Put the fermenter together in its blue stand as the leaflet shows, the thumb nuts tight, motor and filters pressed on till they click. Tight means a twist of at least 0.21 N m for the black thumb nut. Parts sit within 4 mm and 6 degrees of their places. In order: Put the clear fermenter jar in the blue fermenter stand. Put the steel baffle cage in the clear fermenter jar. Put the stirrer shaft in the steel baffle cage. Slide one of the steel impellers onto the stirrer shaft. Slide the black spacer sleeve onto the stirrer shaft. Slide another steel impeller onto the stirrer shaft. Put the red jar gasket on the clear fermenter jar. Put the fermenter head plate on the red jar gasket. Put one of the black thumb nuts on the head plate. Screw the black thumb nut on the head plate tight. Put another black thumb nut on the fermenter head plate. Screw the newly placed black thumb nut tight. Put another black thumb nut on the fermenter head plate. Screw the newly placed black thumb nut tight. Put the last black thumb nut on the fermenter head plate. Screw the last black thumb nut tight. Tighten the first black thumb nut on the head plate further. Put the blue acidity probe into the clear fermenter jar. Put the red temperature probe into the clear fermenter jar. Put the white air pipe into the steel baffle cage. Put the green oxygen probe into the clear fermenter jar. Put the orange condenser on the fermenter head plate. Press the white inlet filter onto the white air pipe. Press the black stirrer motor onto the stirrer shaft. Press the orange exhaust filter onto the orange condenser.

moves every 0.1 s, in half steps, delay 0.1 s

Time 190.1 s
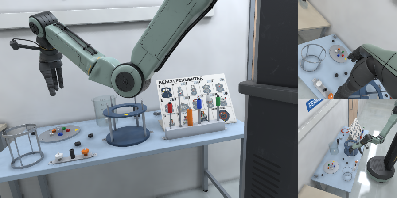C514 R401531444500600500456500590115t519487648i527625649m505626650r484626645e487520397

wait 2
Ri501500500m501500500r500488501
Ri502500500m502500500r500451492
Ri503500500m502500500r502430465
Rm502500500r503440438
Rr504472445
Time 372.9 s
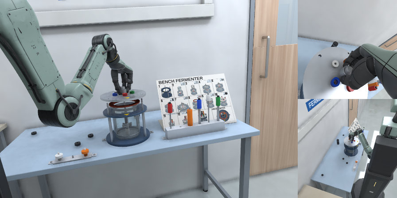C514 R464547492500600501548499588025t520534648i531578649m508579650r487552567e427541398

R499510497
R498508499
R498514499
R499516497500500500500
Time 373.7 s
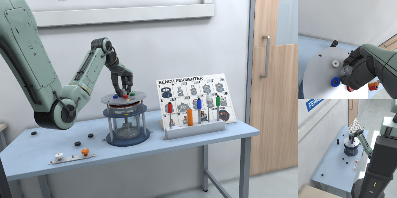C514 R465550491502600502548497588025t520534648i531578649m508579650r487552567e426542396

R497478501
R497470501
R498472499
hold
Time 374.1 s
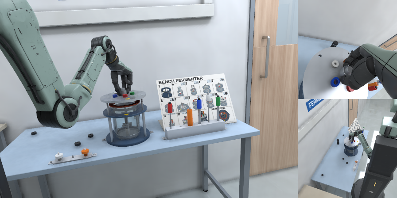C514 R464547492501600501548499588025t520534648i531578650m508579650r487552567e427541398

hold
hold
hold
R500492500500506500500
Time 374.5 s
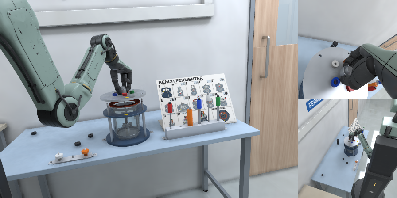C514 R464546492501600501548498588025t520534648i531578650m508579650r487552567e427541398

R500494500500510500500
R500496500500512500500
R498496499500512500500
R498498499500510500500
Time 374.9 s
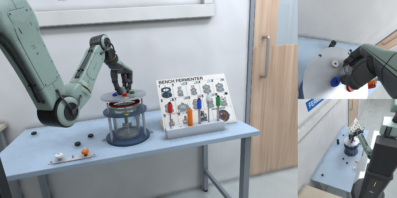C514 R465547492501600501554499584025t520534648i531578650m509579650r487552567e427541399

R499502497500508500500
R499504497
R501508498501502498500
R501510498
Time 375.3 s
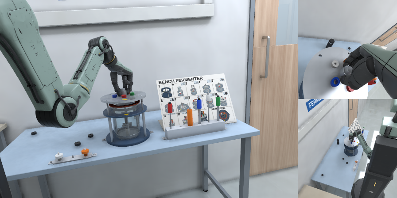C514 R464549492501600500558499581025t520534648i531578650m509579650r487552567e426541398

R498510499
R498502499502500501500
hold
hold
